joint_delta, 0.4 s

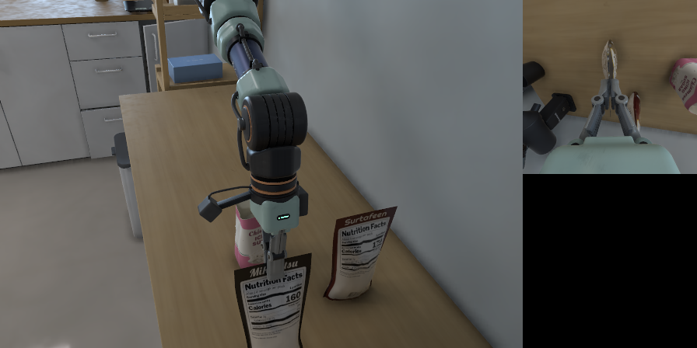R joints -4 51 26 1 -66 86, 631 42 204, 20 2 -98, -97 -12 -20, 2. Torso joints 557. Base. Camera 1048 -92 689, -79 20 -58, 21 98 5

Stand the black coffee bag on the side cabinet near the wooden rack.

R498501549493342504498 B500500500
